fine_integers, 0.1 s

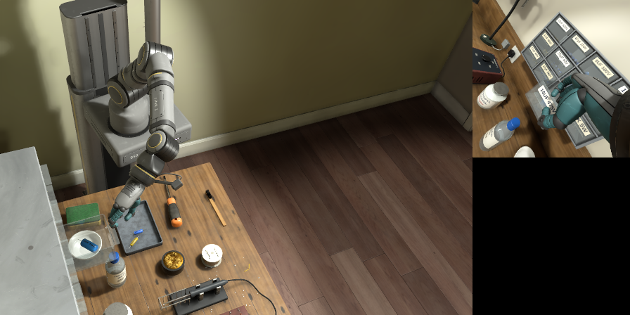R 560 -265 1116, 10 -36 -93, 33 -87 37, 15, tips 14 20 91, 14 59 92, 5 36 62. Camera 1232 -523 2191, -50 44 -75, 56 82 11
55992,-26464,111635,27189,4971,542,1527,1392,1979,9081,1389,5892,9220,548,3641,6226

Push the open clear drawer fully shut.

56286,-24111,107947,25792,3673,831,1511,1412,1953,9077,1368,5864,9223,550,3644,6163
